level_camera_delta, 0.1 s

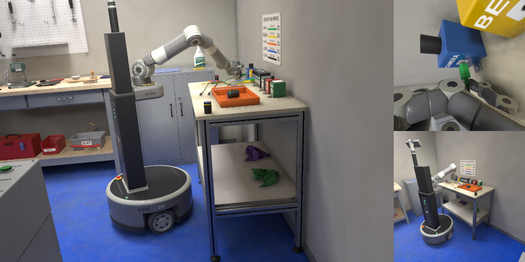R 310 359 2553, 55 42 72, -17 90 -39, 0, tips 0 1 159, 30 -53 61, 0 23 176, -30 -54 60. Base. Camera 1274, -2 30 95, 100 8 0

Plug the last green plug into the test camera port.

R505500500t500503498i500501500m500495497r500501500 B500500500
